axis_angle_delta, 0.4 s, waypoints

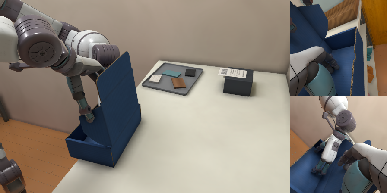R 592 371 998, 26 14 -96, -50 87 0, 94, tips 21 -2 153, 30 113 155, 6 113 155. L 498 447 822, 2 0 -100, -87 49 -1, 91, tips 21 -1 153, 30 -112 155, 5 -112 154. Base. Camera 1113 106 1370, -65 54 -53, 66 75 -5

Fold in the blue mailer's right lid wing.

right position: -1.9 3.5 -1.2; rotation: 0.54 -0.67 0.51 3.5; gripper: 7.8; thumb: 0.2 0.8 0.1; index: 0.0 0.0 0.0; middle: 0.0 0.0 0.0
left position: -0.2 0.1 -1.6; rotation: -0.28 0.86 -0.44 0.7; gripper: 8.9; thumb: 0.1 -0.3 0.1; index: 0.0 0.0 0.0; middle: 0.1 -0.1 0.1
base: 0.0 0.0 0.0
